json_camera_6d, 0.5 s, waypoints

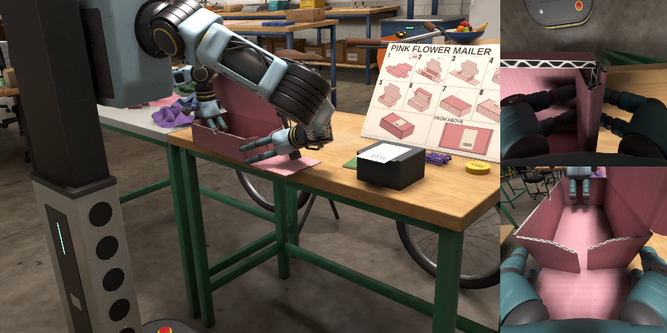R 45 -51 1375, -55 17 81, 77 -27 58, 112, tips 18 -80 122, 19 81 122, -19 79 123, -19 -79 123. L -128 -85 1571, 8 94 34, -63 -22 74, 14, tips 19 15 107, 19 -15 106, -19 -14 107, -19 15 107. Base. Camera 1282, -7 -93 -35
{"right": {"position": [0.045, -0.051, 1.375], "rotation": [-0.324, -0.946, -0.020, 0.767, -0.275, 0.580], "gripper": 0.112, "thumb": [0.018, -0.080, 0.122], "index": [0.019, 0.081, 0.122], "middle": [-0.019, 0.079, 0.123], "ring": [-0.019, -0.079, 0.123]}, "left": {"position": [-0.128, -0.085, 1.571], "rotation": [-0.771, 0.275, -0.574, -0.632, -0.220, 0.744], "gripper": 0.014, "thumb": [0.019, 0.015, 0.107], "index": [0.019, -0.015, 0.106], "middle": [-0.019, -0.014, 0.107], "ring": [-0.019, 0.015, 0.107]}, "base": [0.000, 0.000, 0.000]}

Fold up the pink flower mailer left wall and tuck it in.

{"right": {"position": [0.045, -0.051, 1.375], "rotation": [-0.324, -0.946, -0.019, 0.767, -0.275, 0.580], "gripper": 0.112, "thumb": [0.018, -0.080, 0.122], "index": [0.019, 0.080, 0.122], "middle": [-0.019, 0.079, 0.123], "ring": [-0.019, -0.079, 0.123]}, "left": {"position": [-0.128, -0.085, 1.572], "rotation": [-0.772, 0.275, -0.573, -0.631, -0.220, 0.744], "gripper": 0.000, "thumb": [0.019, 0.010, 0.104], "index": [0.019, -0.007, 0.103], "middle": [-0.019, -0.006, 0.102], "ring": [-0.019, 0.006, 0.102]}, "base": [0.000, 0.000, 0.000]}
